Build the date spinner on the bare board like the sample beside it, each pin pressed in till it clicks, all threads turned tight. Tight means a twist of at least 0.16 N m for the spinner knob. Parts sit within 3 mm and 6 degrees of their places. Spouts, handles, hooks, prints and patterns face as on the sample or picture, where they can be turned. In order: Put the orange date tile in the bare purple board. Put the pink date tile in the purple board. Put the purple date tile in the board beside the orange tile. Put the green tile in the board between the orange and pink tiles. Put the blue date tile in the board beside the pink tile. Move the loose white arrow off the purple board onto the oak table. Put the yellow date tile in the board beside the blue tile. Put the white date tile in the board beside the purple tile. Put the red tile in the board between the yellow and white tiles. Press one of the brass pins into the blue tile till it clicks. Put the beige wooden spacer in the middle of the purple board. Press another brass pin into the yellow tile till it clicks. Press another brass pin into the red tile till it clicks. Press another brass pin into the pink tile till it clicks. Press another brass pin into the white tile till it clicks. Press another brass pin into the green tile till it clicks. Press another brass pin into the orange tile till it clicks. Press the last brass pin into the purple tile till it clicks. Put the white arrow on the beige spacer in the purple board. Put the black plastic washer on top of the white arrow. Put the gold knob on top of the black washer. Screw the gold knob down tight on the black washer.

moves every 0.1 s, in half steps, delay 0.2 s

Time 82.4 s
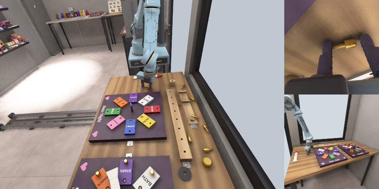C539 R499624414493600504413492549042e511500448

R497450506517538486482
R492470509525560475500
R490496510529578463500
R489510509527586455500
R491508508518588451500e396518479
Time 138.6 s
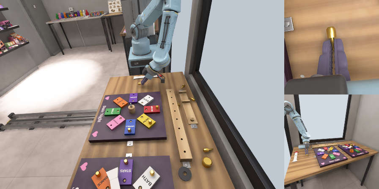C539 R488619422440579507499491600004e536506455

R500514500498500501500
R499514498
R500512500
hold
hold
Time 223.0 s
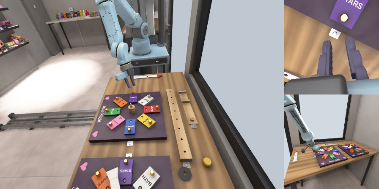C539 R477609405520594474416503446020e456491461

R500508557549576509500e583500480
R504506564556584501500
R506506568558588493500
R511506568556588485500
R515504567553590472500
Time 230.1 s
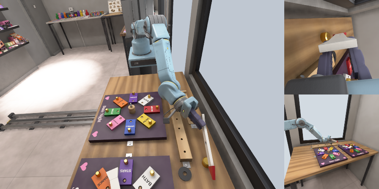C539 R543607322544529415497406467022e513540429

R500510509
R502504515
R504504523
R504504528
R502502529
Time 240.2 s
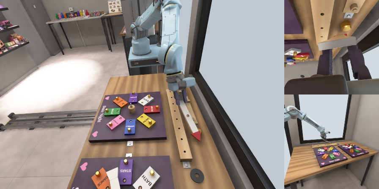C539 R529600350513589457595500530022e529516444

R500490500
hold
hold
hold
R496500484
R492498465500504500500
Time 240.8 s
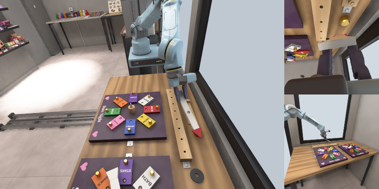C539 R529596350513589457595500530022e529514445

R484496440500508500500
R482492423498512501500
R478500425498512501500
R481508435499510498500
R483514441499510498500
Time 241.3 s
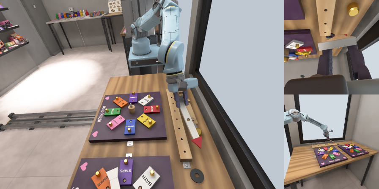C539 R525595336510589456597500523022e525529436

R489524449
R499532462498502501500
R503520480
R502506495
hold
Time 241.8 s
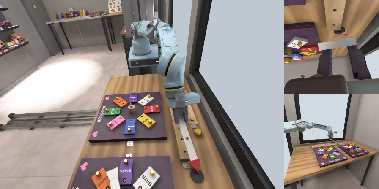C539 R522600323507589456599500517022e514548427

hold
R500506500
R500512500499502498500
R500516500
R500512500
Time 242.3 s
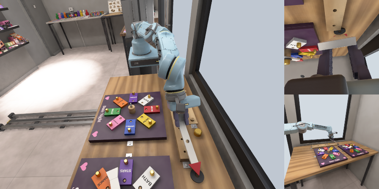C539 R522601323507589455599500517022e513550427

R500506500
hold
hold
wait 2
R504500500
R510502501
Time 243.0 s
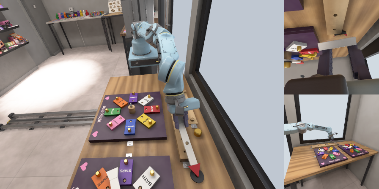C539 R522604323508589455599500516022e514551427

R514502504
R518500504500498500500
R522500506
R518500508503498501500
R519496512504496500500
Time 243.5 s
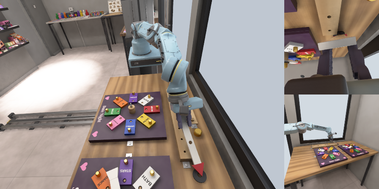C539 R526604323508589455599500517022e515551427

R518496515504496500500
R516494521505494502500
R511494524505494502500
R504494528505494502500
R503494530505494502500
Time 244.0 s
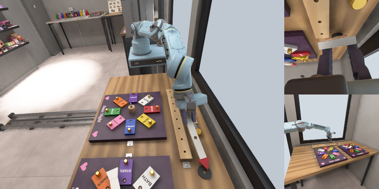C539 R530603327509591459598500521022e520547429

R499494531505494502500
R497494531505496502500
R495496532503496501500
R497498531503496501500
R496498534503496501500e521466520
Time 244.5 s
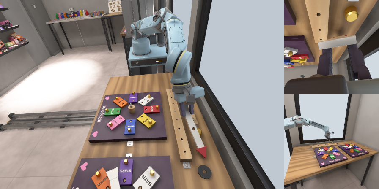C539 R531601336510593463597500526022e525536433

R496498534
R498498533501496502500
R496498530
R498500524
R500498516
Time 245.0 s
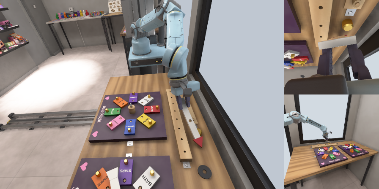C539 R530601346511593465595500530022e531525440

R499496507
R499488503
R500476500
R500468500
R500468500
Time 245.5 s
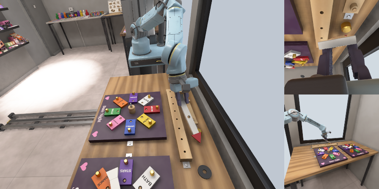C539 R529599348511593465595500530022e531522442

R500474500
R499486498
hold
R500500500
hold
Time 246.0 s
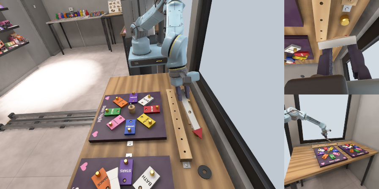C539 R529593348511593465595500530022e531519443

R502500499501500497500
R504500495507506492500
R507500489512516484500
R513500479521530468500
R520498470528542452500
R525498463526554440500
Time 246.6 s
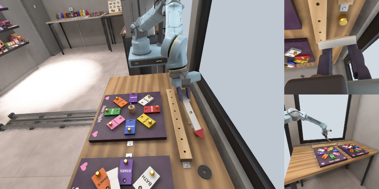C539 R531593347515594469597493524022e529521441

R530496460518558435500
R530492455508562429500
R524492454500564431500
R520490459493560439500
R514492464487552452500
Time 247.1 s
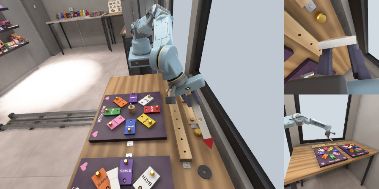C539 R537592337550581469577442473022e516532432

R512492468485548458500e490478506
R509498472485542465500e479484500
R505510476485536474500e475494496
R504516482488530479500e478504494
R503518485489526481500e492514493
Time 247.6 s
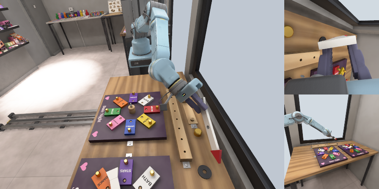C539 R542590326557546432521412457022e511527432

R505518484486528480500e516522496
R504532486488524484500
R504560491492516491500
R502570495494510494500
R499558498
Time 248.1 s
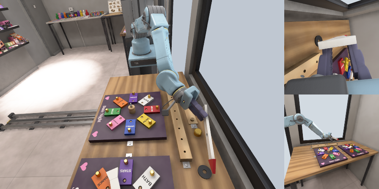C539 R543598322545530416496407464022e514535430

R502534499
R500514500
R500504500
hold
hold
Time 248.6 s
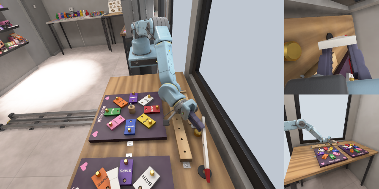C539 R543609322543528414493406466022e516542429

R500504500
R502508499
R502512499
R502512499
R499512498
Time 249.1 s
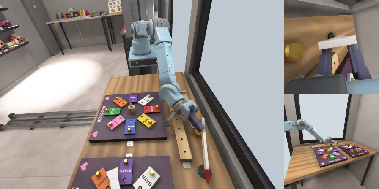C539 R543610321543528414494406466022e516543429

R499510498
R500506500
hold
hold
R500504504503500501500
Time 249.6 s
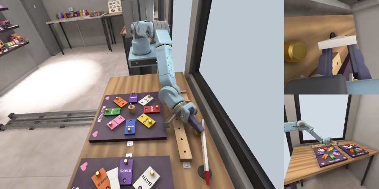C539 R543612321543527414493406467022e516546428

R500504509
R501504513
R501502518
R501502522
R505502525e516478512
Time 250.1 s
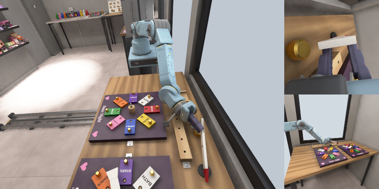C539 R543612323543527414494406468022e517545429

R505502525
R505502525
R502502524
R503502526
R505502525
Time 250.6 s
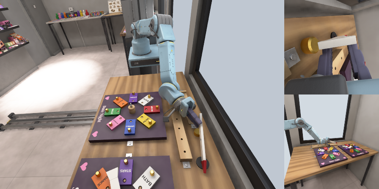C539 R544612330543527414494406468022e520540431

R505502525
R505500525
R503500526
R503502526
R505502525
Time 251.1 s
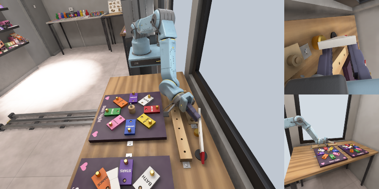C539 R545612337543527414494406467022e523535433

R505500525
R505500525e516486512
R504500523
R503500521
R502500515
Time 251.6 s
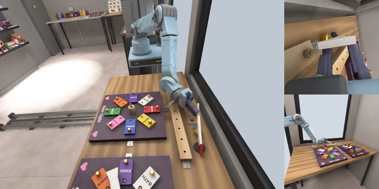C539 R546612344543528414494406467022e526532435

R503500510
R502496503
R499488498
R499476498
R499468498
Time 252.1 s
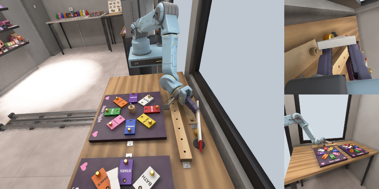C539 R547612347543528414494406466022e527529437

R499470498
R500478500
R500488500
hold
hold
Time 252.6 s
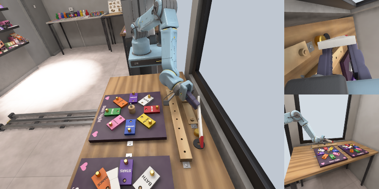C539 R547605347543528414494406466022e526524438

R498486501501498502500
R493470504501494506500
R470464512505480518500
R448470522512466533500
R433482529512460541500
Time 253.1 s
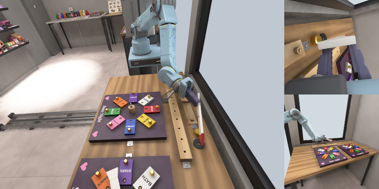C539 R545600348545531416499406465022e524521439

R430494531511460544500
R427502530510460545500
R414502535503454554500
R398500539496452562500
R387500541489454566500
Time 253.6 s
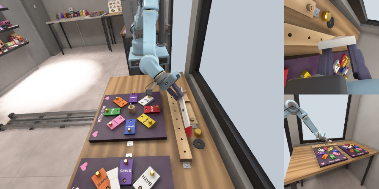C539 R527597355554558439549420466022e507508441

R383498541483456567500
R393496535477462557500
R404494529474468547500
R414496526473474538500
R423496523472480532500
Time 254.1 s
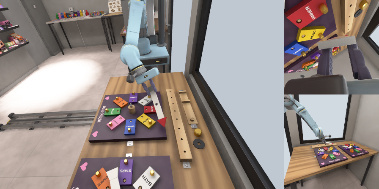C539 R497596366536577447591459504022e498499446

R429496522471484526500e485492506
R436494520471484521500e505502497
R435502519469484518500e495514487
R433516520468484516500e472526479
R449528515476490511500
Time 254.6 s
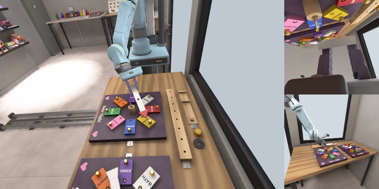C539 R475595373528567431595491530022e492497448

R474530508487496505500
R494522501
R500510500
hold
R500500500
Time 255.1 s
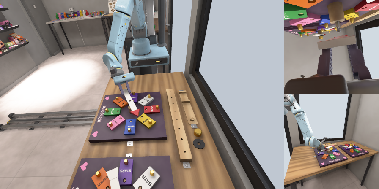C539 R468601375528559425594500534022e487502444

hold
hold
R500506500497500499500
R500512500496502498500
R500524500
R500532500
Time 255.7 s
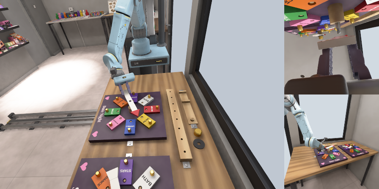C539 R468602375528559424594500534022e487503443

R499530498
R500522500
R500512500
hold
hold
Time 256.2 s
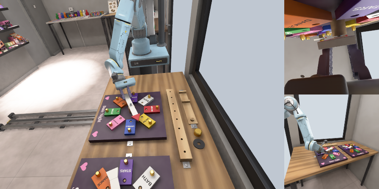C539 R468609375528558423594499534022e487509439

hold
R500500500500500500510
R500500500498500501507
hold
hold
hold
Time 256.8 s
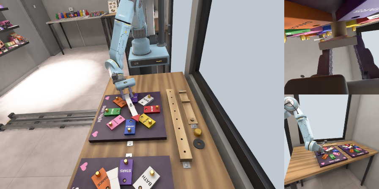C539 R468609375528558423594500534029e487509439

hold
R500482500
R501462497
R511442487502502499500
R528438473502506499521
R557456451503514501500
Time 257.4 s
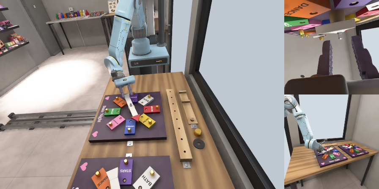C539 R468604375527558423594500534030e487506441

R580484434505520502500
R593506424505520502500
R595512423505520502500
R596514425505522502500
R601516422505522502500
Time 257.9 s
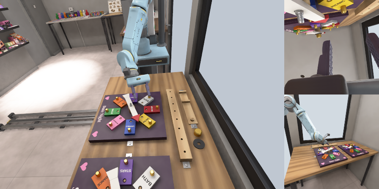C539 R489597356514562422598500518051e507504444

R599516423505522502500
R596516422504522500500
R590514428504520500500
R588514432504518500500
R575516441504516500500e498566469
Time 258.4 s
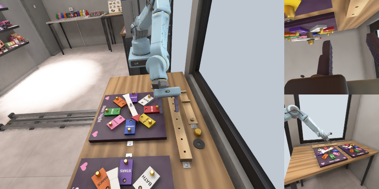C539 R513601337499565424600500499051e519515440

R562518451504514500500e493570467
R554518453502514499500e491578468
R551534460502510499500e496592472
R539558467502508499500e499612473
R527568478502506499500e501608481
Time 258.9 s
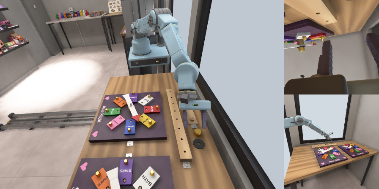C539 R532606322488568427599500484051e519534432

R510558490
R501536497498500501500
hold
R502504499
hold
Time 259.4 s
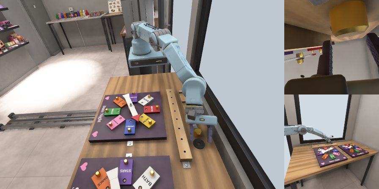C539 R536620318486568429598500481051e520557428

hold
R500508500
R500514500
R502518499
R502516499
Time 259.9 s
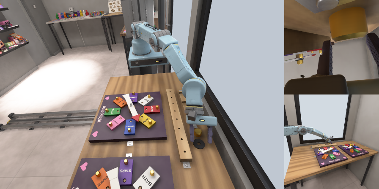C539 R536621318486568428598500481051e520559428

hold
hold
R500500500500500500487
hold
hold
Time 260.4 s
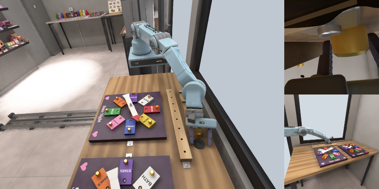C539 R536623318486568428598500481049e520561428

hold
R502500499
hold
R500500500
hold
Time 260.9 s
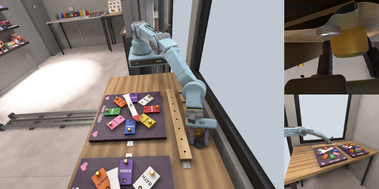C539 R537623318486568428598500481040e520562428

hold
R500482500
R500464500
R498442504
R491432508500498500500
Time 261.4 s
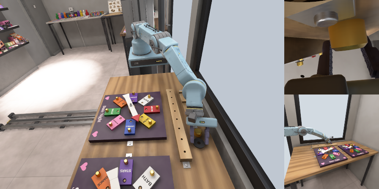C539 R536619318486568428598500481040e520558428

R473430518500494500500
R456438527502492499500
R440456536502488499500
R424478545500484500500
R415492553500484500500
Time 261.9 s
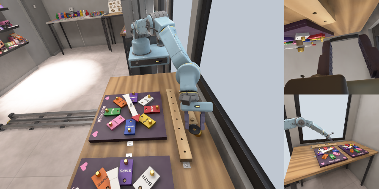C539 R530604322490568428599500486040e516537430

R406494560501482502500
R403494564501480502500e488440527
R395494566502478499500e473448522
R392494566502478499500e457454517
R395496566500480500500e441460513
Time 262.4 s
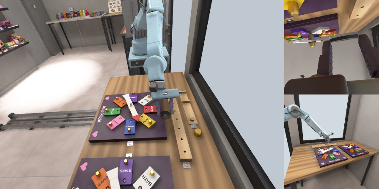C539 R505601339502568427600500504040e511515438

R395496566500480500500e429464513
R404498561500480500500
R417506552500482500500
R442516535500488500500
R469522518501492502500
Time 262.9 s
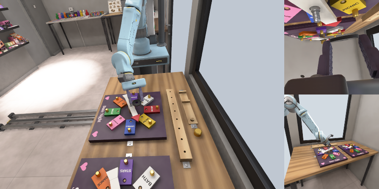C539 R477599357517568429597500523040e495504442

R491514505
hold
hold
R503504501
R503510501501500497500
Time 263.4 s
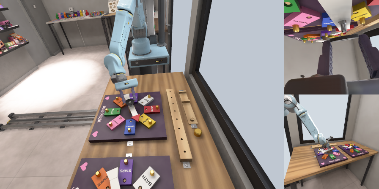C539 R471602361520569430596500528040e488504442

R501518502
R500524500
R500522500
R500516500
R500506500
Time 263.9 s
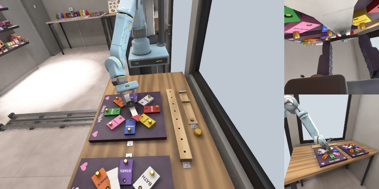C539 R471606361521569430596499527040e488507440

hold
R500500500
hold
R500500500500500500508
hold
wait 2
